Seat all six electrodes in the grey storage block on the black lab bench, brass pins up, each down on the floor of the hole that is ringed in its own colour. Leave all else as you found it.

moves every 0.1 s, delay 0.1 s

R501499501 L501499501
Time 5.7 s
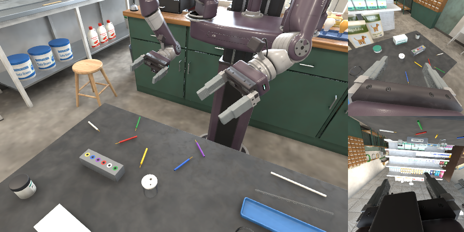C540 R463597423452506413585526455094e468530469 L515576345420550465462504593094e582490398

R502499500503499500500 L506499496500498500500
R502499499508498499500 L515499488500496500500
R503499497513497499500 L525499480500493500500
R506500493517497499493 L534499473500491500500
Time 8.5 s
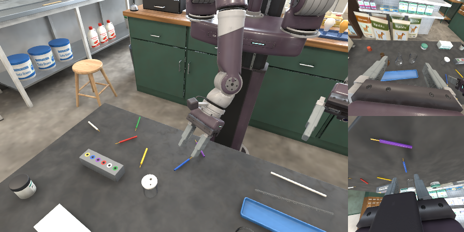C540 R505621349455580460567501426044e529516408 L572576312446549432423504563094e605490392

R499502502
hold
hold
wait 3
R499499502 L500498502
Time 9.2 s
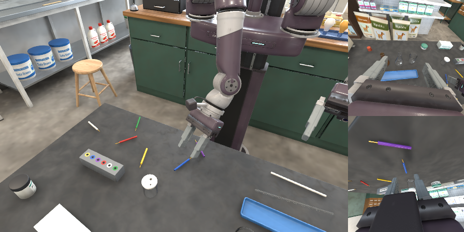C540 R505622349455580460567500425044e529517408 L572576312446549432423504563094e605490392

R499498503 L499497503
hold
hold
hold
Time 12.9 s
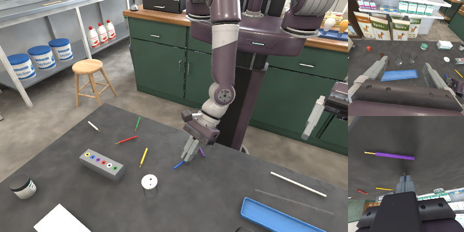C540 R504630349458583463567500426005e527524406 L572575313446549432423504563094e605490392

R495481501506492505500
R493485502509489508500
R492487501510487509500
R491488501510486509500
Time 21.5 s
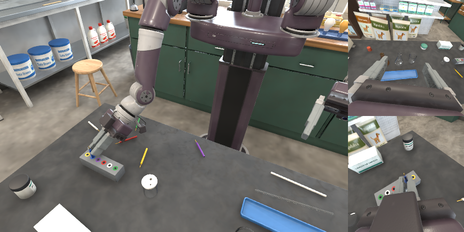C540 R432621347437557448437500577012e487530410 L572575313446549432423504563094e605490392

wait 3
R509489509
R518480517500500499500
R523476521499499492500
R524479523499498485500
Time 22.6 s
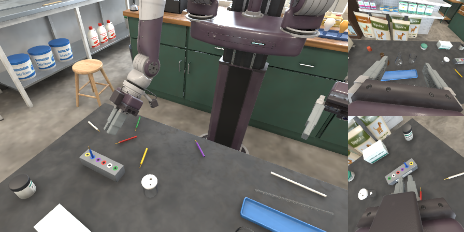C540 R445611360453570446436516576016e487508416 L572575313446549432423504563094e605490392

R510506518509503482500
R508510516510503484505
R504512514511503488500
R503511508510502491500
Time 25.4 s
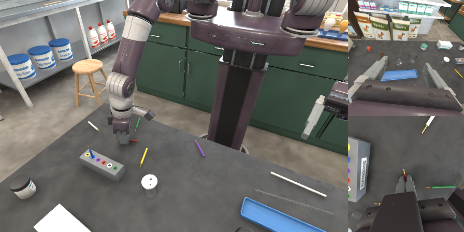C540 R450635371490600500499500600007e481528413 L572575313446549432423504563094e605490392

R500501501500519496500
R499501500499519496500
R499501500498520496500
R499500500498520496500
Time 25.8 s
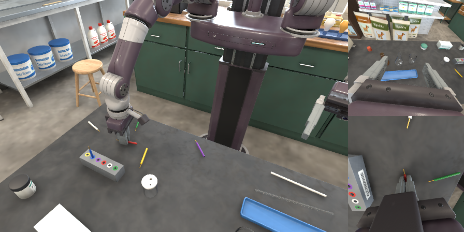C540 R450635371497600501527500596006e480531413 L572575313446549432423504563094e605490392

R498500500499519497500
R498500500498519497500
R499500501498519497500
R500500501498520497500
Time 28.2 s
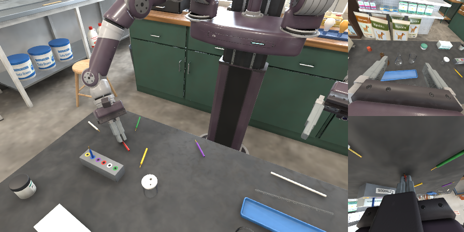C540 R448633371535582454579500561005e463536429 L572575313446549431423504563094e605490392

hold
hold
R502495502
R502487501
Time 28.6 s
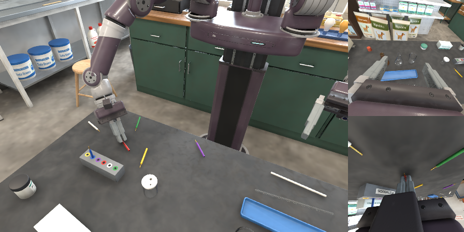C540 R449634371533584456580500561005e464535428 L572575313446549432423504563094e605490392

R501479500499498503500
R501478500499497506500
R501479499497495511500
R500481498496493516500
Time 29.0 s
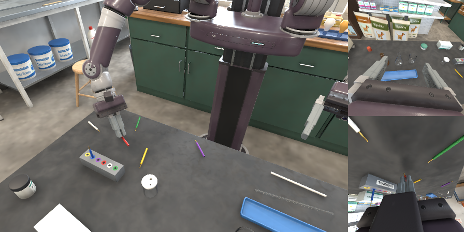C540 R449626371529585456578506563005e465527427 L571575313446549431423504563094e605490392

R500484497496493518500
R500485496497494518500
R501485495497494518500
R500485495497494519500
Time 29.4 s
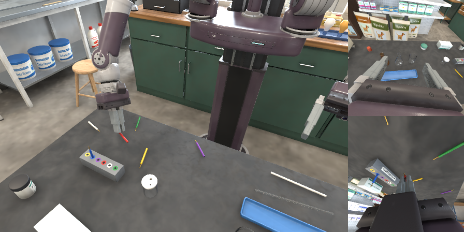C540 R449619369511587453567529569005e470515426 L571575313446549432423504563094e605490392

R500486495498493519500
R500487494499493519500
R500488493500494519500
R500489493500494519500
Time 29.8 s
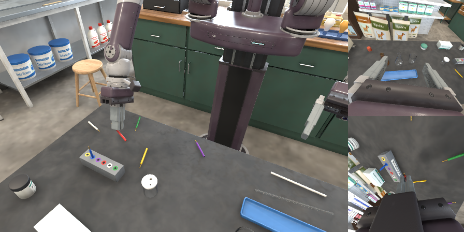C540 R448614366492586450549547573005e478509427 L572575313446549432423504563094e605490392

R499490493501493519500
R499490492501493519500
R499491491502493518500
R499492491502493518500
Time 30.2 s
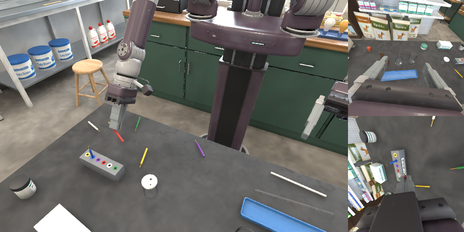C540 R448610362473582449527557578005e488510430 L572575313446549432423504563094e605490392

R499493490503492518500
R499494490504492518500
R498495490504491517500e513517502 Le500500498
R498496490504490517500
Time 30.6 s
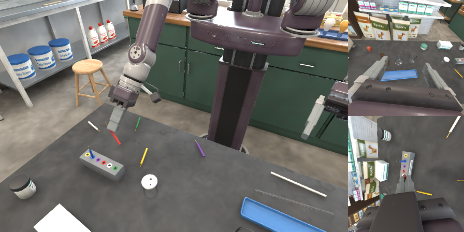C540 R447607357459576449503557582005e495516431 L572575313446549432423504563094e605490392

R498496490505490516500
R498496489506490516500
R497499490506490516500
R497500490506489515500
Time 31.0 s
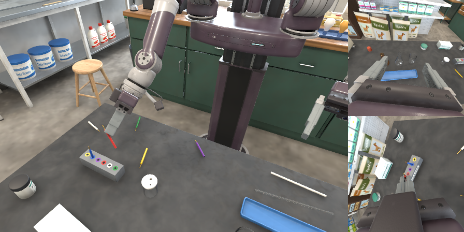C540 R446606352449569448478548585005e499522431 L572575313446549431423504563094e605490392

R497500491506488514500
R497501492506487514500
R498503492507487514500
R497503492507487513500
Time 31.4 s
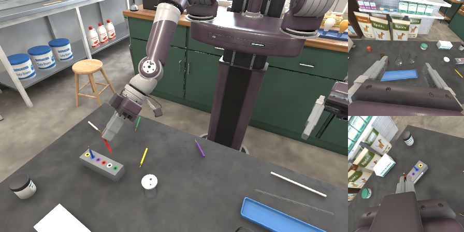C540 R445607348445563445455532583005e500527430 L572575313446549432423504563094e605490392

R497503492506486513500
R496505493506486512500
R496506495506486512500e495511497
R496506495506486511500e494509497 Le500500498
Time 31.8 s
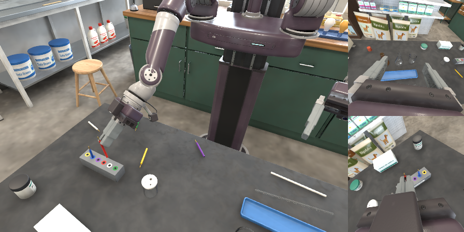C540 R443609344444558440434514574005e499533429 L572575313446549432423504563094e605490392

R497506496505488509500e494509499 Le500500497
R498505498504490506500e495506498
R499502500502494503500
R500500501500498501500
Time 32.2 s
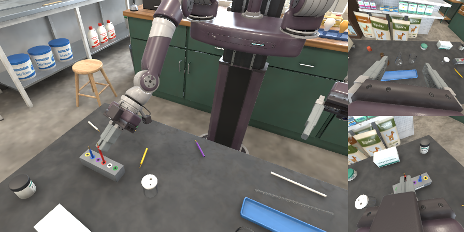C540 R442612342448556435422500563005e497535428 L572575313446549432423504563094e605489391

hold
hold
hold
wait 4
R500501501500500501500
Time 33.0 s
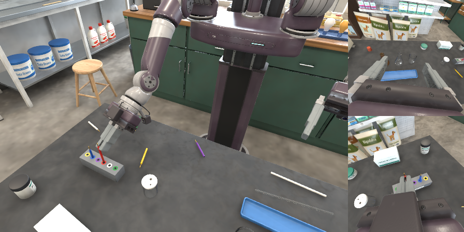C540 R442612342448555435422500563005e496536428 L572575313446549432423504563094e605489391

R500503502
R500503502
R500503502e498499496
R500503501
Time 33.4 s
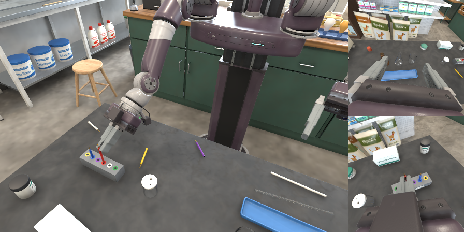C540 R442613343448555435422499563005e497537428 L572575313446549432423504563094e605489391

R500503501
R500503501
R500502502
hold
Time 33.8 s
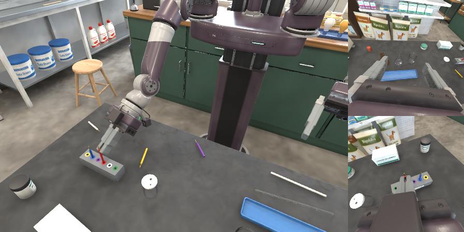C540 R442615342448555435422499563005e496537427 L572575313446549432423504563094e605489391

hold
hold
R501503501
R501506501
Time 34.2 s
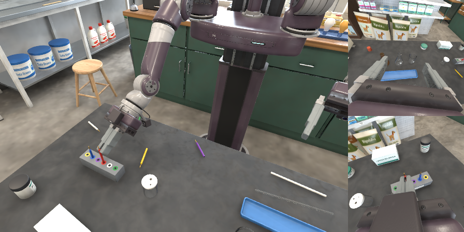C540 R442615343448555435422500563005e496538427 L572575313446549432423504563094e605489391

R500509501
R500510501
R500508502
R500506502e498503496
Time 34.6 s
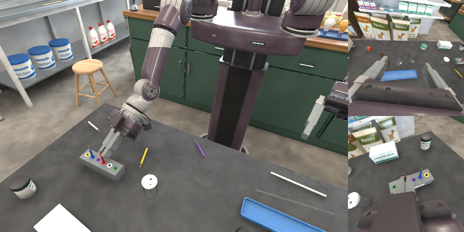C540 R442620342448555435422499563005e496541427 L572575313446549432423504563094e605489391

R500504501
R500502501
hold
R500500502500500500510
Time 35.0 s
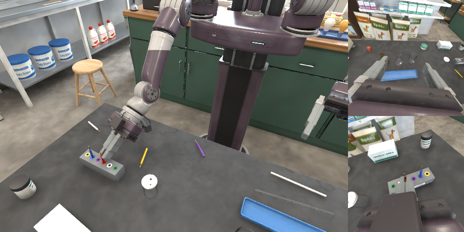C540 R442621342447555435422500563005e495542426 L572575313446549432423504563094e605489391

R500500501500500500507
hold
R500499501
hold
hold
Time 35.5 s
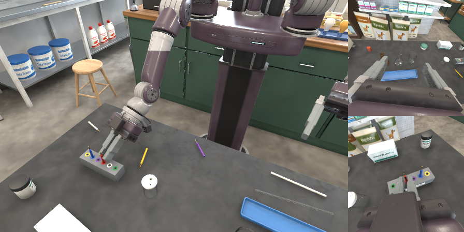C540 R442622343447555435422499563012e495542426 L572575313446549432423504563094e605489391

hold
R508490510 Le499504505
R517480518501499499500
R524474522505495495500
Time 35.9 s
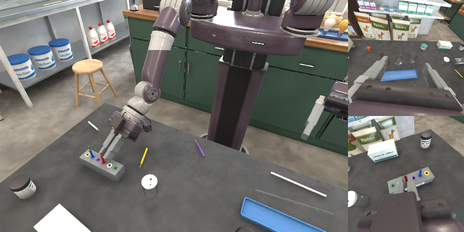C540 R443621344448555435422499563012e496540427 L571575312446549431423504563094e605489392

R527476522509491492503
R527483518512489490500
R525490513513488490506
R522498507513488491500
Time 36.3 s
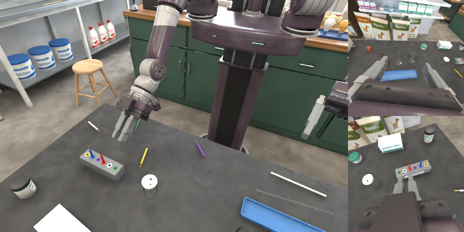C540 R454611352460566437416501554015e499525434 L572575313446549432423504563094e605490392

R520503503514488491504
R519508500515488492500
R517512498515488493504
R515517497515489494500
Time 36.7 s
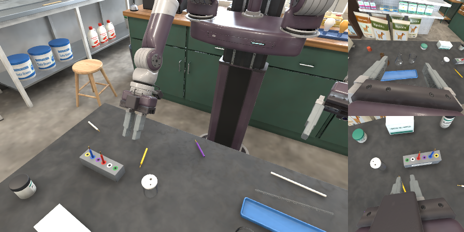C540 R462612354479582446408502539023e499521433 L572575313446549432423504563094e605490392

R512519496516490495500
R509522496516490496500
R507523497516491496500
R504519499514493497500
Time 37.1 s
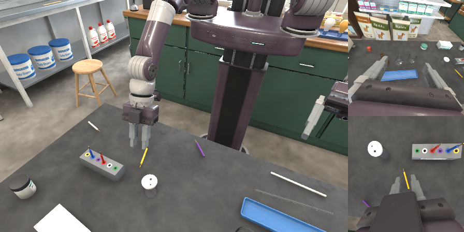C540 R467621352492593465403501525027e496527424 L572575313446549431423504563094e605490392

R502513500510495499500
R501507501505497500500
R501503501
hold
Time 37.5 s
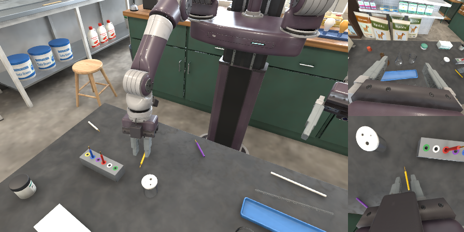C540 R469628351496598480402500518027e495535418 L572575313446549432423504563094e605490392

R500499500
hold
R500500501
hold
hold
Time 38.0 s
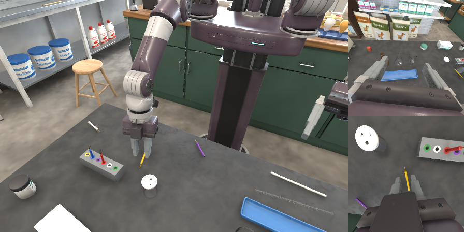C540 R469628351496598480402500517027e495536417 L572575313446549432423504563094e605490392

R500505502
R500511502500500500487
R500514502
R500513502500500500486
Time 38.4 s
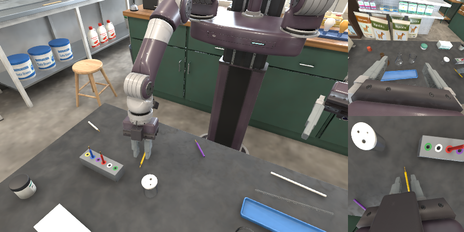C540 R469631351496598480402500517022e495538417 L572575313446549432423504563094e605490392

R500508501501495500500
R501503501502488500500e496503495
R501499501502484500500
R501499502503482499500
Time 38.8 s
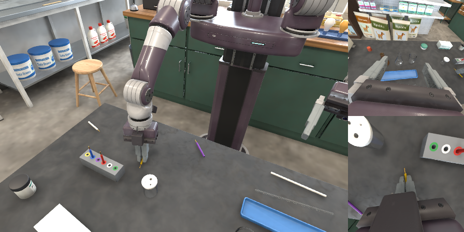C540 R469635351498598481400500509006e494541416 L572575313446549432423504563094e605490392

R501500502503482500500
R501499501503482500500e496502494
R501499501503481500500
R501500501503481501500e497502492 Le500501499
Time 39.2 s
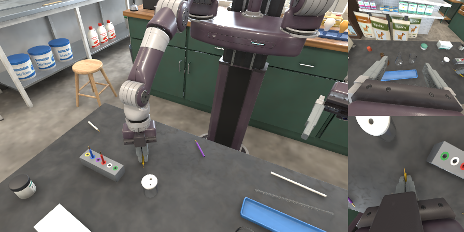C540 R469635352502599486401500483006e492542414 L572575313446549432423504563094e605490392

R501499501503482501500
R501499502503482501500
R501499502502481501500
R501500502502481502500
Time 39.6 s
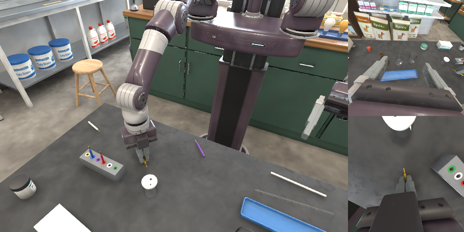C540 R469635352504600492410500457006e492544412 L572575313446549432423504563094e605490392

R501499501502482502500
R501500502503482502500
R501500502503482502500
R501500502502482502500
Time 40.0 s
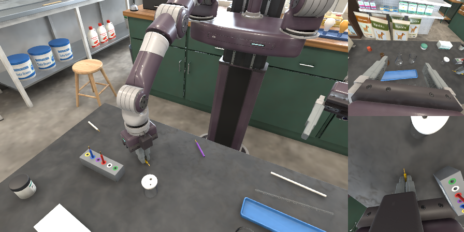C540 R470635352503600497425500434006e492546411 L572575313446549432423504563094e605490392

R501499502501481503500
R501499502501481503500
R501499502502482503500
R501499502502482503500
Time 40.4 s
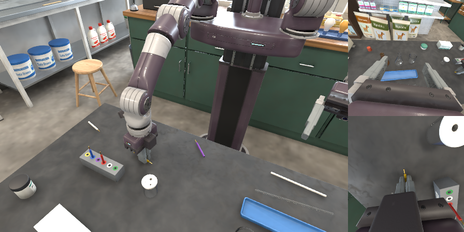C540 R470635352500600500445500416006e493546409 L572575313446549432423504563094e605490392

R500498502501481503500
R500499502501481503500
R500499502501482503500
R501499503500482503500
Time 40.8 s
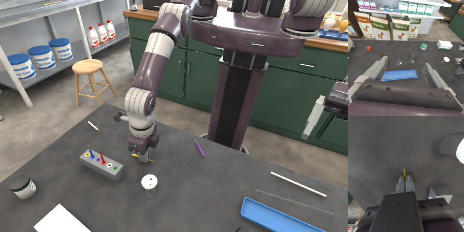C540 R470635352495600502470500405006e495545408 L572575313446549432423504563094e605490392

R501498503500482503500
R500498503500483504504e502483493 Le500501498
R500498502501489510500
R501498502501496515500
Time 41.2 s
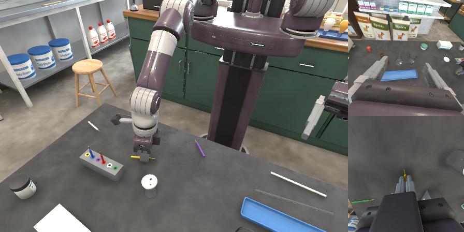C540 R470635353490599500496500400010e496540407 L572575313446549432423504563094e605490392

R501497502500500518500
R501497502500500519500
R501498501501500519500
R501498501500500519500
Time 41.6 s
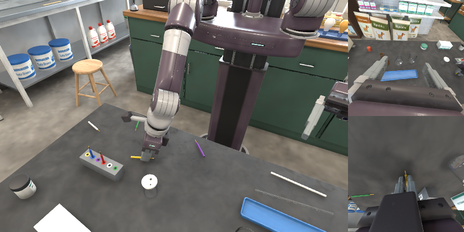C540 R470634353466594500500500400011e503536405 L572575313446549432423504563094e605490392

R501498502500501519500
R501499502500501517500
R500500501500500511500
R500501502500500504490
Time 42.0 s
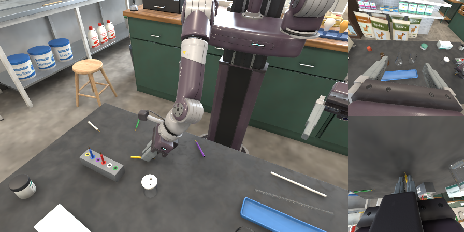C540 R471633353443582501499500400010e512540404 L572575313446549432423504563094e605490392

hold
hold
hold
hold
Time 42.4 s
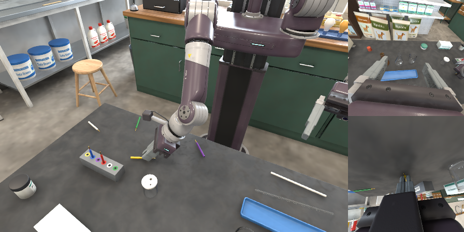C540 R471633352440580500500500400005e513542404 L572575313446549432423504563094e605490392

R499502503500501496500
R499502502500501493500
R499502502500501494500
hold
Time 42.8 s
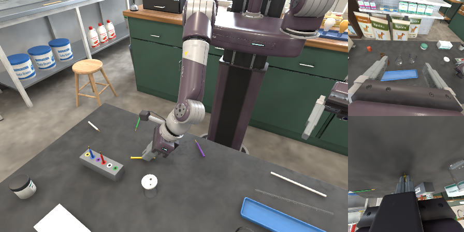C540 R471633353444583501500500400005e512540404 L572575313446549432423504563094e605490392

hold
R499494502
R499487502
R497479502498502498500
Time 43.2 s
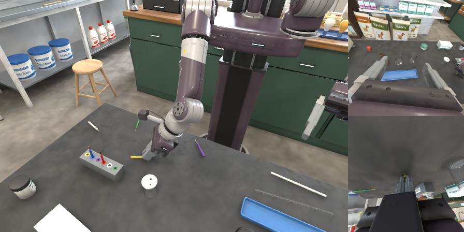C540 R471632353445584501500500400005e511539404 L572575313446549432423504563094e605490392

R496477503496504496500
R495478502492508493500
R494481502490510491500
R491482502489512490500
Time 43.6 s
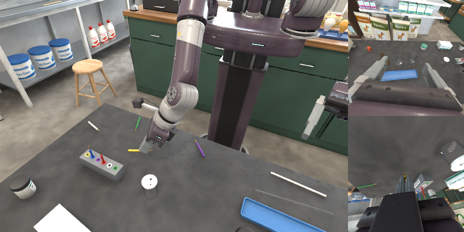C540 R470624353451587497492492401005e509529405 L572575313446549432423504563094e605490392

R489483502489512489500
R487483502489512489500
R486484503489511489500
R485486503489511489500
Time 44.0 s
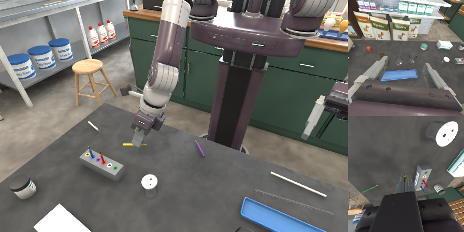C540 R465617353464593490473479406005e502518408 L572575313446549432423504563094e605490392

R484487503488512489500
R483487503488512489500
R482488503489511490500
R481489502489511490500
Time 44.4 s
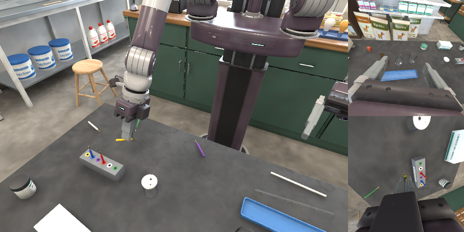C540 R458611354477595479454470416005e494511413 L572575313446549432423504563094e605490392

R480490502488512489500
R480491502488512489500
R481493502488511489500
R481494502488511489500
